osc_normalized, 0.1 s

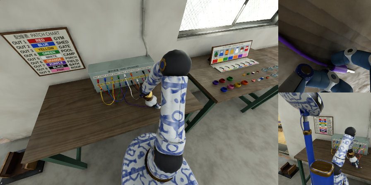R 429 -126 0, 4 -37 -93, 7 -93 37, 28, tips 0 28 101, 17 9 133, -17 10 133. Base. Camera 15 128 705, 63 -19 -75, -29 -96 0

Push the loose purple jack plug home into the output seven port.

[0.000, 0.000, 0.000, 0.000, 0.000, 0.000, 0.62, 0.000, -0.001, 0.007, -0.025, -0.012, 0.006, 0.026, -0.016, 0.006, 0.000, 0.000, 0.000]
